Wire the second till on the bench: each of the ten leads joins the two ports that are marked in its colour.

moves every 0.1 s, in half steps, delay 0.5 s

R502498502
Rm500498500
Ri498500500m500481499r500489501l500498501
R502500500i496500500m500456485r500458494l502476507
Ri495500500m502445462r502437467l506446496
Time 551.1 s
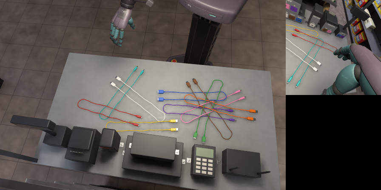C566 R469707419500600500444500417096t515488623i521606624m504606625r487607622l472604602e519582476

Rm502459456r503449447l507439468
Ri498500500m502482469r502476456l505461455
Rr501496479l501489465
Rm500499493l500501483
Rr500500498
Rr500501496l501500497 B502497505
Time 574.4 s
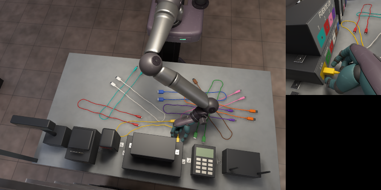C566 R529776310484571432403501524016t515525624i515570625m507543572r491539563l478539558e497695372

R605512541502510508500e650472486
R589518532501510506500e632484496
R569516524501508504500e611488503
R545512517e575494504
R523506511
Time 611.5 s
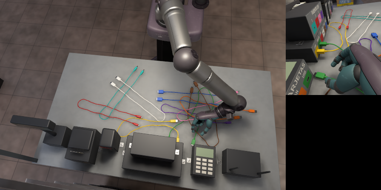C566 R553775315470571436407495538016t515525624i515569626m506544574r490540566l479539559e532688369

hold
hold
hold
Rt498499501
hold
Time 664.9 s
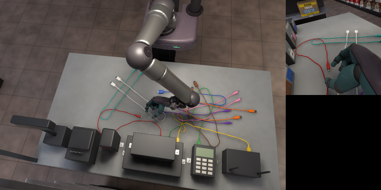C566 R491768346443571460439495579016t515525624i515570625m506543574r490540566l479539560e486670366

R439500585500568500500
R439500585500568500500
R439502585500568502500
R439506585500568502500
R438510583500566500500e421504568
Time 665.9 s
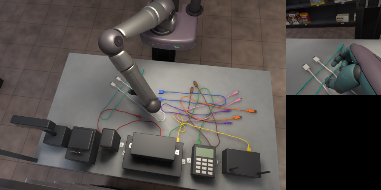C566 R465770383435571527534495594016t515525624i515570625m506543574r490540566l479539560e458667383

hold
R499500504
hold
hold
hold
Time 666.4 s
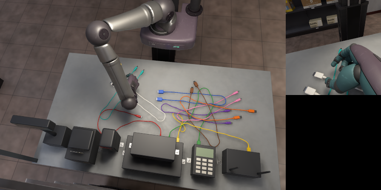C566 R456773396447571547563495578016t515525624i515570625m506543574r490540566l479539560e447669394

hold
R502500502
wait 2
R488512511500502500500
R474524522500504500500
R466538530
R468546530500504500500
R480546521
R488538511
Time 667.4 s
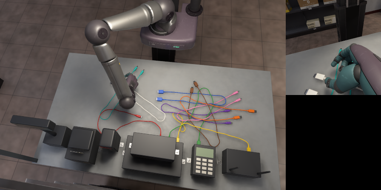C566 R456773396448571548563495577016t515525624i515570625m506543574r490540566l479539559e446669394

R497524505
hold
hold
hold
hold
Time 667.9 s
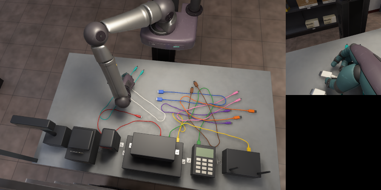C566 R450782401449571549566495575016t515525624i515570625m506543574r490540566l479539560e443676395

Rt498504500i500496500
hold
Ri500496500
Rt498504500i500496500
Rt497504500i500496500
Rt497504500i500496500
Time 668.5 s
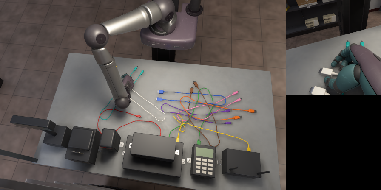C566 R450784401449571549565495575015t517526624i515569625m506543574r490540566l479539559e443676395

Rt497505500i500495500
Rt497505500i500495500
Rt497504499i500497500
Rt498509497i501492497m500500499r500501499l500500499
Rt499517494i503484494m500500497r500500497l501500497
Rt500524491i504478491
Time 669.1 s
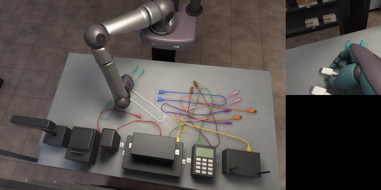C566 R450784401449571549565495575007t518531625i515562625m506543574r490540566l479539559e443676395

R500494502i504479491m500500497r500500497l501501497
R500480502t499520493i503482493m500500497r500500497l501500497
R500464502t499513496i502488496m500500497r500500497l500500498
R502450502t500510497i501490497m500500497r500500497l500500498
R502446502i501490497m500500497r500500497l500500498
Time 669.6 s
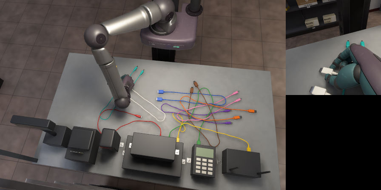C566 R450784401449571549565495575003t518533625i516559625m506544572r490540564l479539558e443677395

R502450500m500500497l500501498
R500462502m500500497r500501498l500501498
R500478502
Rm500500497r499501498l500501499
hold
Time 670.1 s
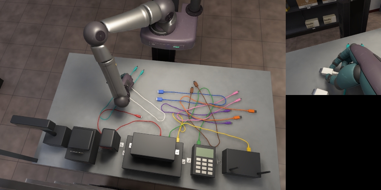C566 R450778401449571549565495575003t517533624i516560626m506544568r491540560l479539554e444670397

hold
R510496490500490500500t501513496i502488496m500501499r500502499l500501499e506502490
R521494475500478500500t502516495i503485494e517504474
R534492460500462500500i503484494e531502456
R542490448500452502500t502517494
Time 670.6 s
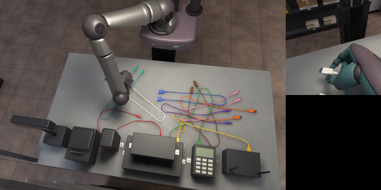C566 R450772401449571549565495575004t517533624i516560626m506544564r490541557l478541552e444666398

R548490440500444502500
R553492433500438500500
R557494430500434500500
R558496428500434500500
R556498428500432500500
